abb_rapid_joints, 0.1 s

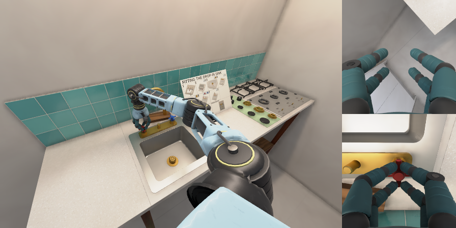R joints 65 51 -59 66 -108 93 122, 554 -410 953, 0 1 -100, 39 92 1, 3, tips 19 -10 131, 19 9 131, -19 10 131, -19 -10 131. L joints 96 75 -92 134 -111 79 -101, 453 252 1055, 46 2 -89, -85 -30 -44, 34, tips 18 25 131, 19 -25 131, -19 -25 131, -19 25 131. Torso joints 746. Base. Head -54 38. Camera 104 -70 1460, 46 -64 -61, -81 -59 0
T_ROB_R: MoveAbsJ [64.6,51.5,-58.7,65.6,-108.1,93.0,122.3], vmax, fine, tool0;
T_ROB_R: g_MoveTo 3.2;
T_ROB_R: Set_thumb [18.6,-10.0,131.1];
T_ROB_R: Set_index [18.6,9.4,131.2];
T_ROB_R: Set_middle [-18.6,10.0,131.1];
T_ROB_R: Set_ring [-18.6,-9.7,131.2];
T_ROB_L: MoveAbsJ [95.6,74.5,-92.1,133.6,-111.0,78.9,-100.9], vmax, fine, tool0;
T_ROB_L: g_MoveTo 34.1;
T_ROB_L: Set_thumb [18.5,25.3,131.4];
T_ROB_L: Set_index [18.6,-25.0,130.9];
T_ROB_L: Set_middle [-18.6,-25.2,130.9];
T_ROB_L: Set_ring [-18.6,24.9,131.0];
Set_torso [746.5];
Set_base [0.0,0.0,0.0];
Set_head [-54.0,37.6];

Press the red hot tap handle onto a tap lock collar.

T_ROB_R: MoveAbsJ [64.6,51.4,-58.8,65.4,-108.1,92.9,121.7], vmax, fine, tool0;
T_ROB_R: g_MoveTo 37.9;
T_ROB_R: Set_thumb [18.6,-27.1,130.8];
T_ROB_R: Set_index [18.6,26.9,130.9];
T_ROB_R: Set_middle [-18.6,26.8,131.2];
T_ROB_R: Set_ring [-18.6,-28.5,131.0];
T_ROB_L: MoveAbsJ [95.6,74.6,-92.0,133.7,-111.0,78.9,-101.0], vmax, fine, tool0;
T_ROB_L: g_MoveTo 33.8;
T_ROB_L: Set_thumb [19.0,24.7,131.5];
T_ROB_L: Set_index [18.6,-24.9,131.0];
T_ROB_L: Set_middle [-18.6,-25.5,130.8];
T_ROB_L: Set_ring [-18.6,24.8,131.1];
Set_head [-53.9,37.6];
